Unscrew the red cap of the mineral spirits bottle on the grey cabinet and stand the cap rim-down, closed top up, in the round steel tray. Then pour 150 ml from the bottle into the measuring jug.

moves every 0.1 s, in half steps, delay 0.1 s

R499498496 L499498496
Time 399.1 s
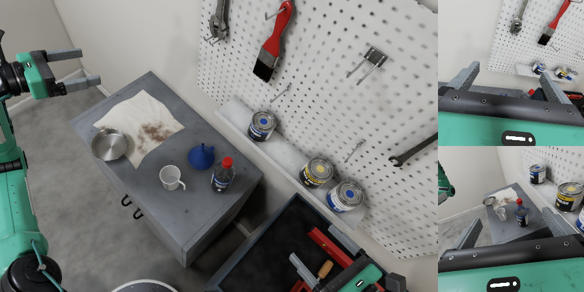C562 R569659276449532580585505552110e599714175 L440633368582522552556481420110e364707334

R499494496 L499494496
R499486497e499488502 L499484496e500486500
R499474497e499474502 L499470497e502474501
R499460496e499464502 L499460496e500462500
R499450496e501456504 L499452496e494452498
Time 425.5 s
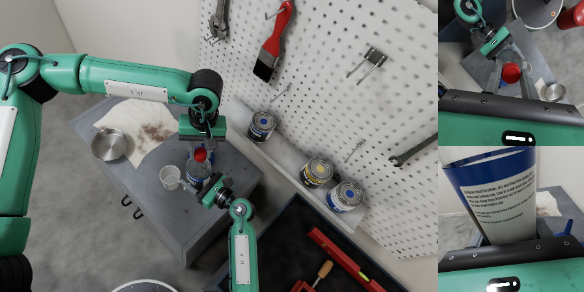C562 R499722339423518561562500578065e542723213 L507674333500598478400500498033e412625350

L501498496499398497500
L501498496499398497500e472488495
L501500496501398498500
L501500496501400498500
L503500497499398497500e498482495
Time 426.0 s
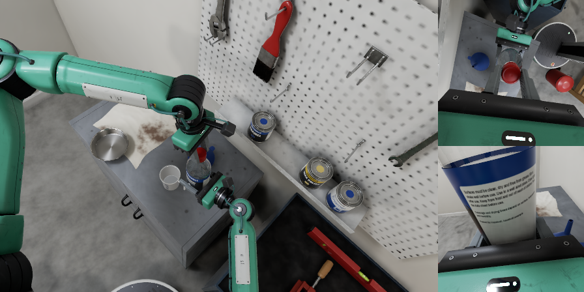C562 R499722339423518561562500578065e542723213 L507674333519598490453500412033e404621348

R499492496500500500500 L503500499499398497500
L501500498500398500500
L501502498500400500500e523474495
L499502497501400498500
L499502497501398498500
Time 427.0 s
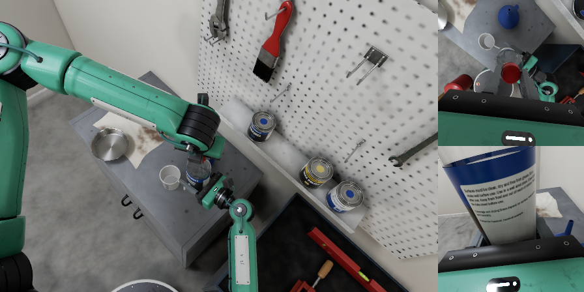C562 R499722339423516561562500579065e541724213 L507673334503598522599500486033e415607345

L498502495500398500500
L498504495500398500500e541488493
L498504495499400502500
L498504495499414502500
L498504495500432500500
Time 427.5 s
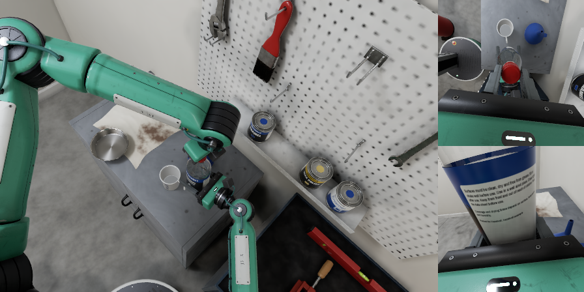C562 R499722339423517561562501578065e541723213 L506673334484598515569500572033e425602342

L498498495500462500500
L498490493
L500480494500498500500
L500472494
L501468496
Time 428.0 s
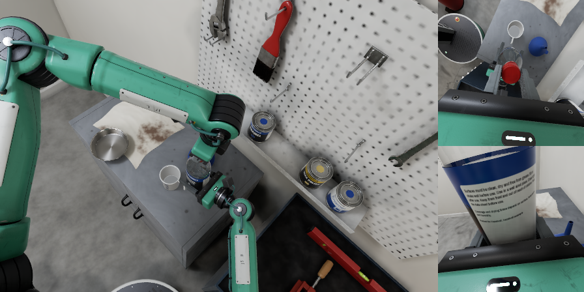C562 R499721339423517561562500578065e541723213 L506672334480598509542500591033e426601342

L499470496
L499480496
hold
hold
hold
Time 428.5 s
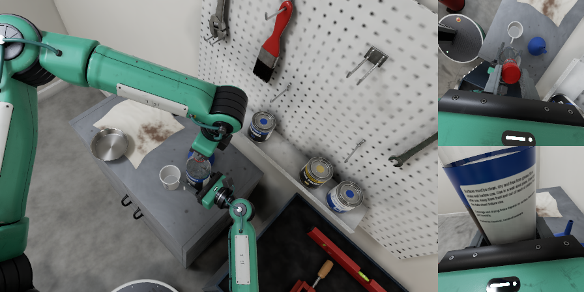C562 R499722339423517561562500578065e542723213 L506666334480598509542500591033e425599341

L479504505500516500500
L457512519500534500500e457512508
L435520530500548500500
R497496497 L421526538502560501500
L413534544502566501500
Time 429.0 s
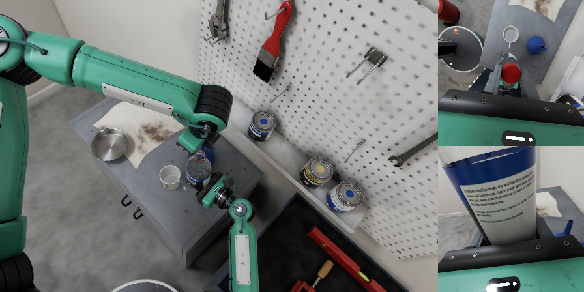C562 R499722339423517561562500578065e542723213 L498669338483598513561500579033e415602342

L413540544500568500500
L416544541500568500500
L419548540502566501500e398558490
L423554539502562501500e400556483
L423558539502560501500
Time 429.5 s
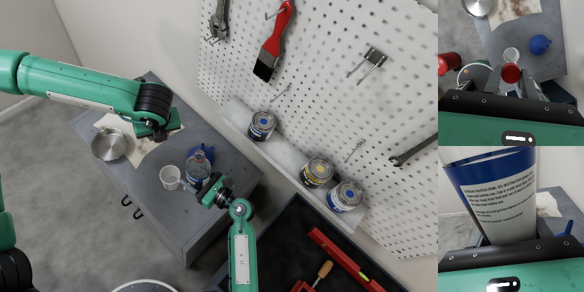C562 R498722339423517561562500578065e542723213 L474681351495598521596500527033e385617343

L426562538502558501500
L428568537502556501500
L431570535502552501500
L433574534500550500500
L436576533500550500500
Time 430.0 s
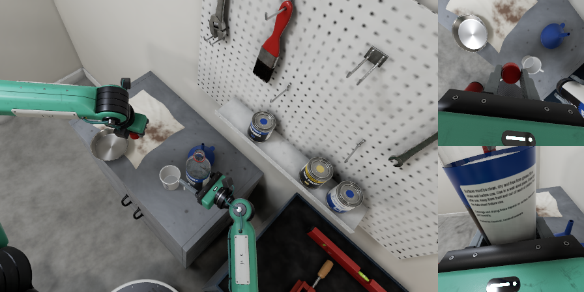C562 R498722339423517561562500578065e542723213 L454700363506598521596500474033e359635334

L438578532502548501500
L439582530502546501500
L442582529502544501500
L443584529502542501500
L446586528500542500500
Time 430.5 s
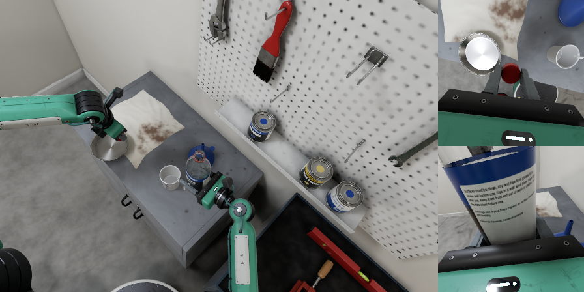C562 R499722339423517561562500578065e542723213 L437723372514598516575500434033e347646325

L449582527500540500500
L450576523503538499500
L455568520503534499500
L463558517502528501500
L470546513502524501500
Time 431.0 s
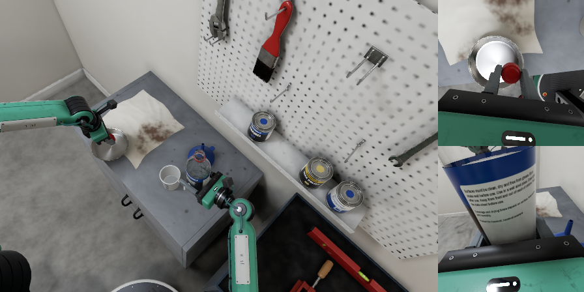C562 R499722339423517561562500578065e542723213 L422746380520597510547500412033e346647324

L475536511500518500500
L484518503500510500500
L496502499
hold
hold
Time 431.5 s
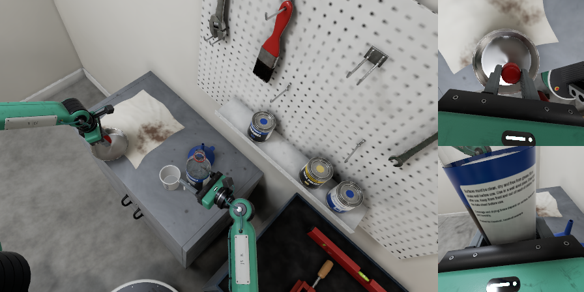C562 R499722339423517561562500578065e542723213 L417754383521597508534500406033e349647327

hold
hold
L497518497
L495538496
L495550496e529508525
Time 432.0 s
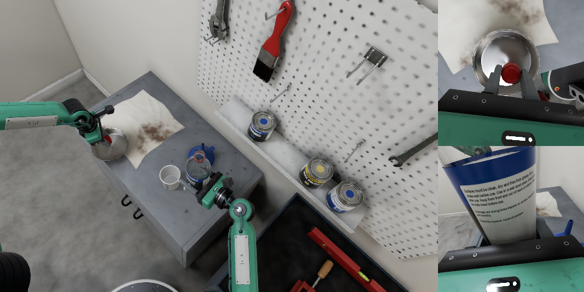C562 R499722339423517561562500578065e542723213 L417756383521598508534500406033e350647327

Re502500507 L495552496e530516523
L495546496e526518517
L496538494e525518515
L497526497e519516513
L498518495e514510509
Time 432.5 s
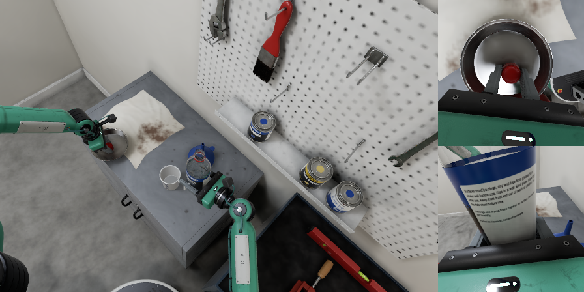C562 R499722339423517561562500578065e542724213 L416769383521598507534500406033e356650332

L498516495
hold
hold
hold
L498506495
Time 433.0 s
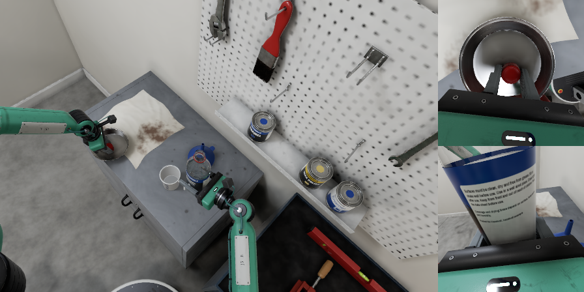C562 R499722339423517561562500578065e542723213 L416770383521598508534500406033e356651333

L498498495500500500517
hold
hold
hold
L500488494
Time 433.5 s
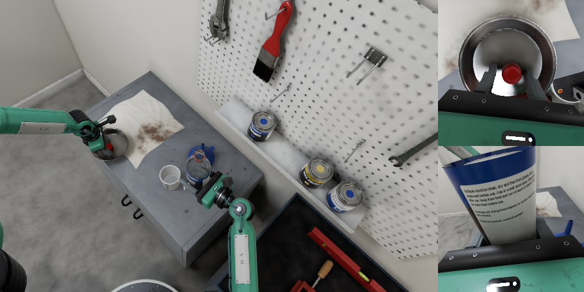C562 R498722339423517561562500578065e542724213 L415771383521597507534500406050e356651332

L499470496
L501448498
L501424496
L504406495500502500500
L518400489500508494500
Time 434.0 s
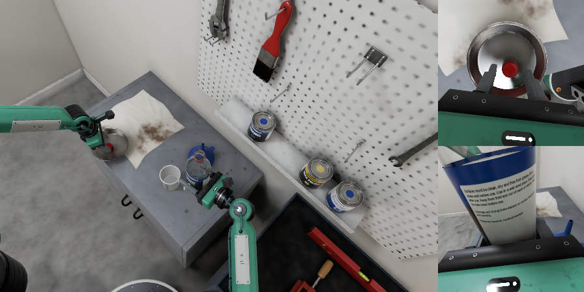C562 R499722339423517561562500578065e542724213 L416760383521598507534500406050e350648328

L538402481501516485500
L565420470501530477500
L590436459502540469500
L602444457502544463500
L600446454500542462500
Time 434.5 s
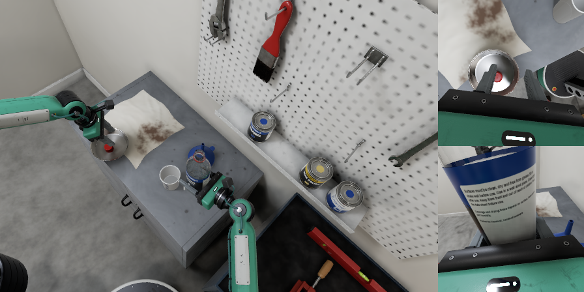C562 R499722339423517561562500578065e542724213 L429737377538593502513497401050e343646322

L597442451498540463500
L592440447498536463540
L589436444496530463540
L587436443495526465535
L585434443493522466500
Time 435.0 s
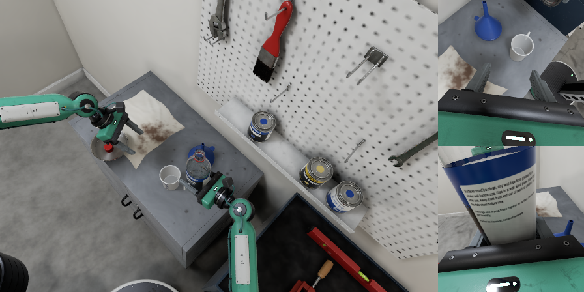C562 R499722339423517561562500578065e542724213 L456722364565574483477497403083e347646326

L583432442490518467500
L577432442490514469500e529498527
L573434443489512471500e531496527
L564440450490510473500e530498523
L555448456491510476500
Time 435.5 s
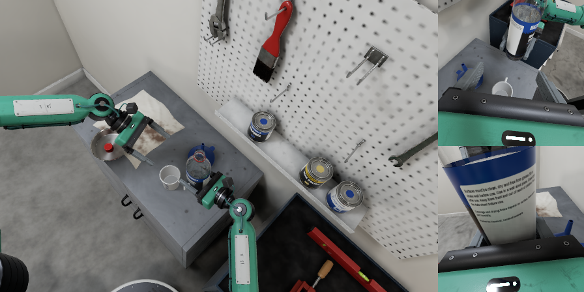C562 R499722339423517561562500578065e542723213 L478704350580550466461499408096e354646331

L545454462492508480500
L536464470494506485500
L519478481497504490500
L506492489
hold
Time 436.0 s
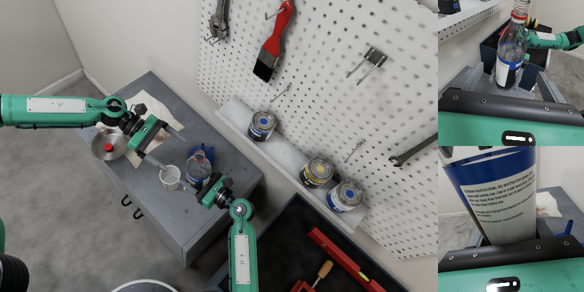C562 R499722339423517561562500578065e542723213 L490694342584534457455500411096e359647335

hold
L517506487
L538518477500500500496
L553526468
L560528466500500500496
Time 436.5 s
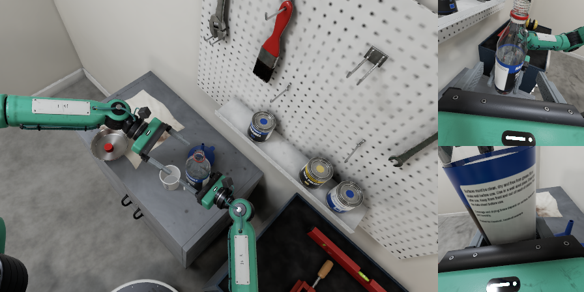C562 R498722339423517561562500578065e542723213 L494696339584534457454500411092e363647337

L559528465
L548524470500498500496e553508525
L538518475e542506519
L528512480502500501496
L515506486
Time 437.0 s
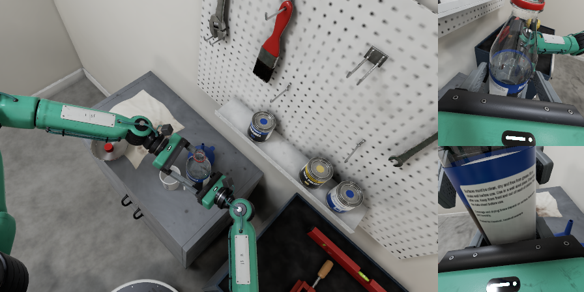C562 R499722339423517561562500578065e542723213 L508704332584534458455500411084e376650344

L504500493500500500496
hold
L499498497500500500496
hold
L501498496502500501496
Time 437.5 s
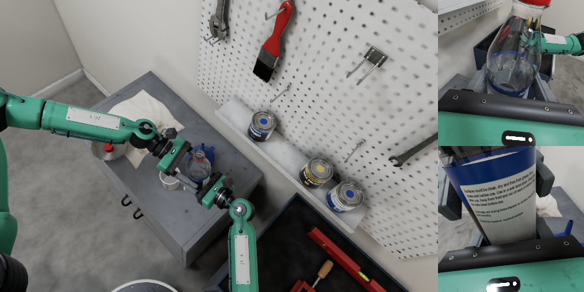C562 R499722339423517561562500578065e542723213 L510705331584534457455500411072e378651344

hold
L500496494500500500496
hold
L498496493500500500496
hold
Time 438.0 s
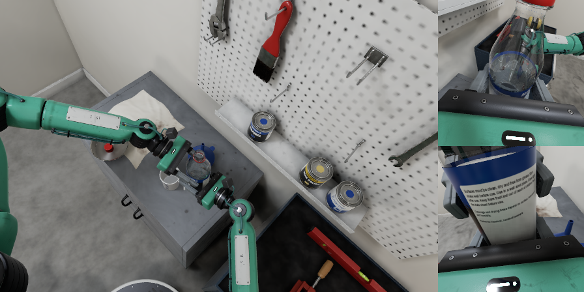C562 R498722339423517561562500578065e542724213 L510705331584534458455500411066e378651345

hold
R501496498500500500540
R501496498500500500540
R501498496498500499534
hold
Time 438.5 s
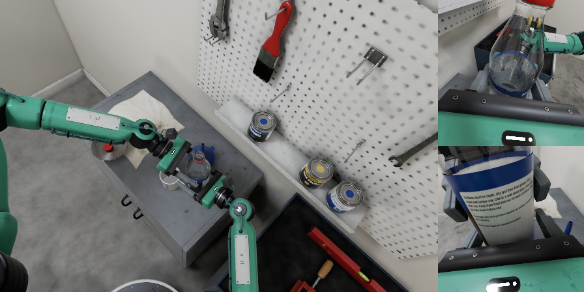C562 R499721339423517561562499579098e542723213 L510706331584535458455500411065e378651344

hold
R499500496
L492488504
L478474516500496500500
L460472531504484501500
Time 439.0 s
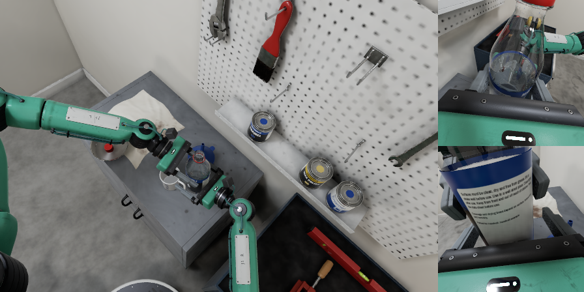C562 R499722339423518561562500579110e542723213 L510705331584535458455500411065e377651344

L443480544508470501500
L435496547512458502500
L438514546512450502500
L449520537511452504500
L459522528511460506500
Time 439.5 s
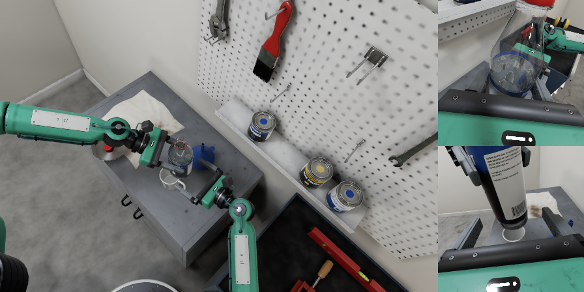C562 R498722339423518561562500579110e542723213 L495703343592538488484507402065e359647335

L466514524509466503500
L460518524511464506500e483492488
L447530524513458511500e482506485
R500502487502504501500 L435542522516452516500e487512489
R504512470502510501500 L436544520519452519500e501510498
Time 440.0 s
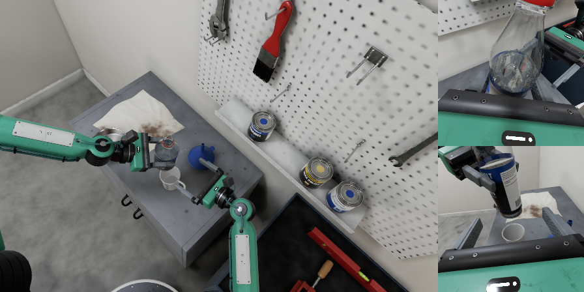C562 R499722339423518561562500579110e542723213 L483711352586543527521518404065e353645330

R513522450503516503500e500520475 L437548516517454523500e515512512
R522534431505520504500e490544412 L439552513518456527500e528516522
R523538421505524504500e481552396 L434560509519454530500e542524531
R520540422504526506500 L435558505519458530500e547534531
R518534430505524504500 L439554504517460531500e554538533
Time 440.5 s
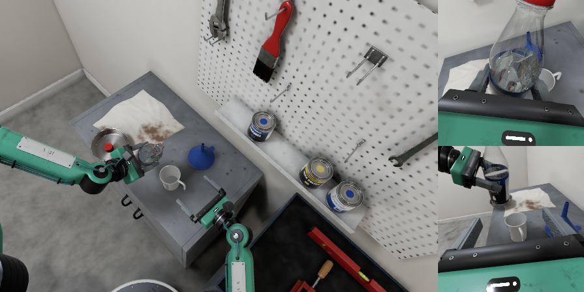C562 R502729325433514573573499568110e540733193 L465726357554551567551543426065e357649333

R515534438503520503500 L442552503516462529500e564538535
R516524448503516503500 L449544501515466524500
R512520458503512503500 L458538500514472522500
R508514471504508501500 L467530497511476518500
R503504484502504501500 L473522497507482515500
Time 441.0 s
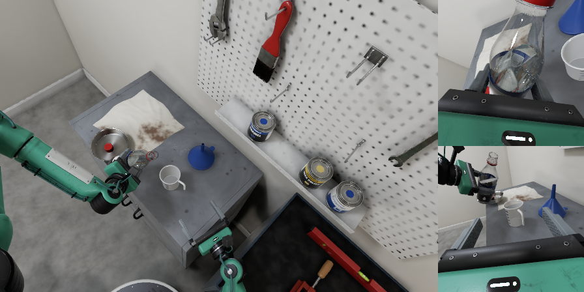C562 R507737310446510584584500554110e534740172 L449739359515549586558566452065e371658341

R500498494 L484512497505488510500
L494504498
L501498496
hold
L501494496502500501500
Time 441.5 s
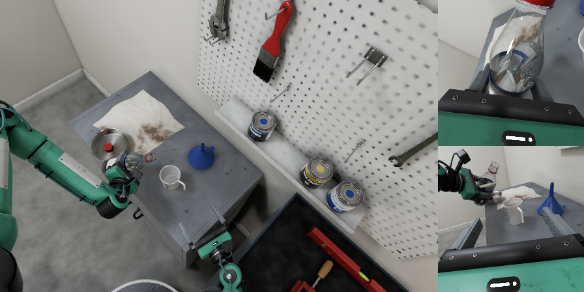C562 R507738309448509585585500552110e533740169 L445743359503547588557572460065e376662342

hold
hold
L500500494501500509500
L499506491503500516500
L501510490504500520500
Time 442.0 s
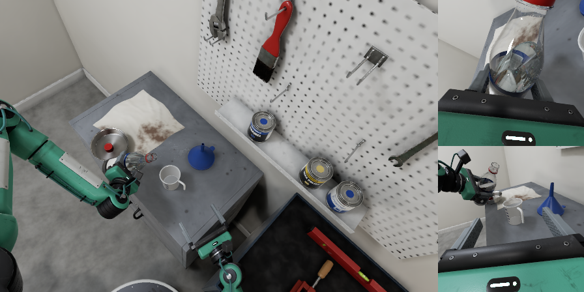C562 R507738309448509585585500552110e533740169 L445744359502547588556573460065e377662343

L503514491502500524500
L503514491502500526500
L503514492504500527500
L503514492504500525500
L500514494502500524500
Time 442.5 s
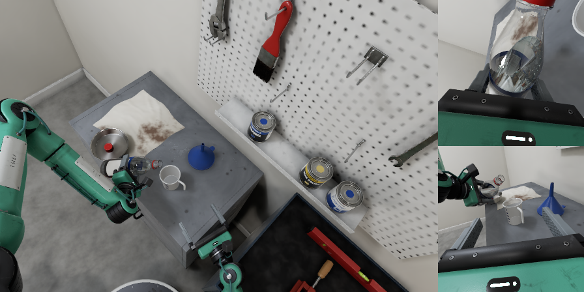C562 R507738309448509585585500552110e533740169 L446748357492544590538584462065e387667345

L500512494501500522500
L499510496502500520500
L501506496502500518500
L501502496502500513500
hold
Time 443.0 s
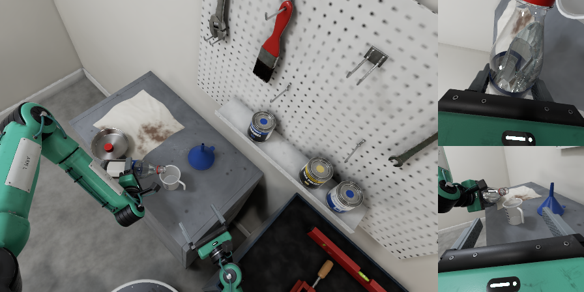C562 R507738309448509585585500552110e533740169 L446753357484540590522591464065e395671346

L499496496501500503500
hold
hold
hold
hold
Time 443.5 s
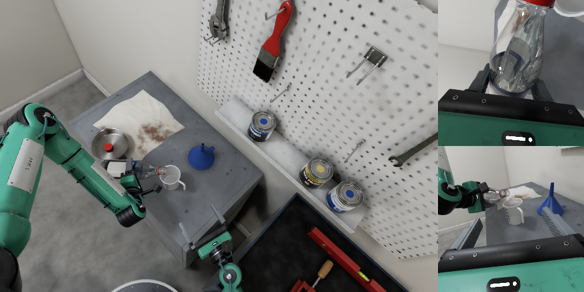C562 R507738309448509585585500552110e533740169 L446753357483539590519591464065e396671346

hold
hold
L499496497502500507500
L499498497502500513500
L499496497502500513500
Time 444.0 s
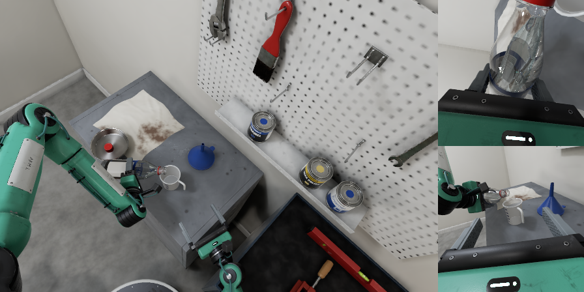C562 R507738309448509585585500552110e533740169 L446753357482539590518592464065e396672346

L499492497502500511500
L499490496501500509500
L499492496500500506500
L499492496501500504500
hold
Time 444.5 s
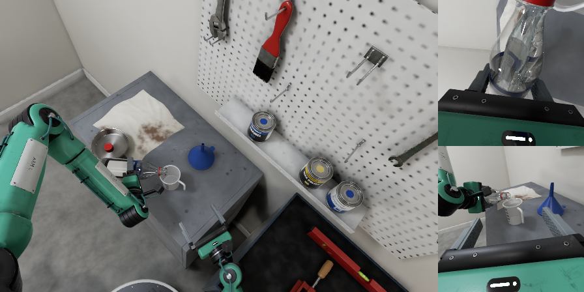C562 R507738309448509585585500552110e533740169 L445753357479537591510593464065e399672347

L499494496501500503500
hold
L499494496501500503500
hold
L499494496501500503500
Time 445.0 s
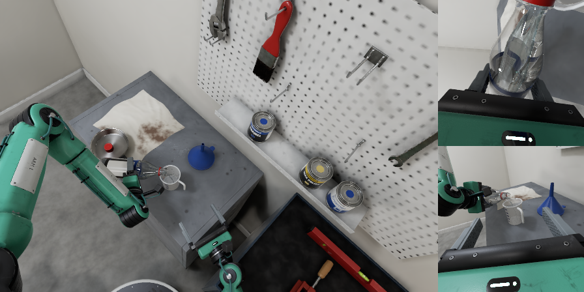C562 R507738309448509585585500552110e533740169 L445752357478536591508593465065e399672347

hold
hold
hold
hold
L501494498501500503500
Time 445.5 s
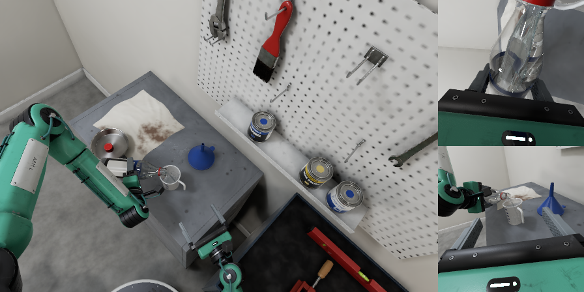C562 R507738309448509585585500552110e533740169 L445752357478536591508593465065e399672347

hold
L499492496501500503500
L499492496501500504500
hold
L501494496501500503500
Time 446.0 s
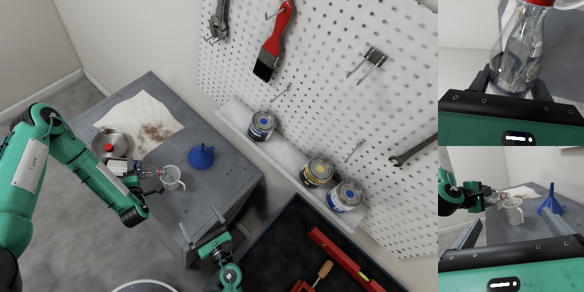C562 R507738309448509585585500552110e533740169 L445752357477535591506593465065e399672347

hold
L499494496
hold
hold
hold
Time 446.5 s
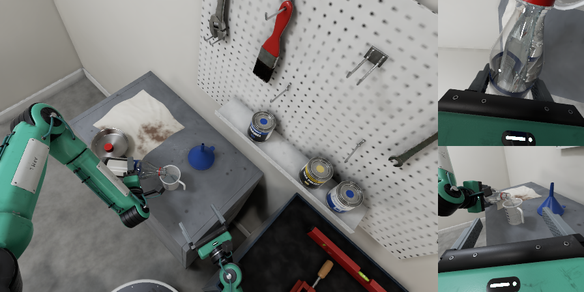C562 R507738309448509585585500552110e533740169 L445752357477535591505594465065e399672347

hold
L501494498501500503500
hold
L499494496
L499494496501500503500
